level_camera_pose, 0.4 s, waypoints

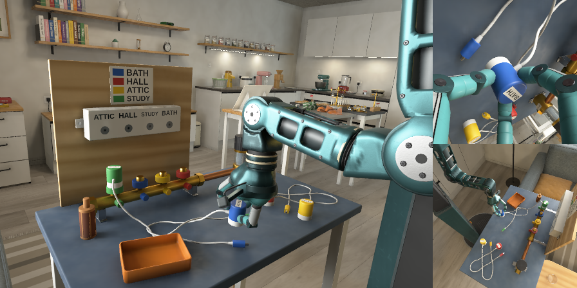R 70 310 608, -18 83 54, -23 -56 79, 32, tips 0 -22 150, 22 13 151, -22 13 151. Base. Camera 395, 1 25 97, 100 -6 0
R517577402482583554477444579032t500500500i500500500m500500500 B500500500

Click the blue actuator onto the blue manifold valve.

R507559396467574559482434573016t500533478i456476461m544476461
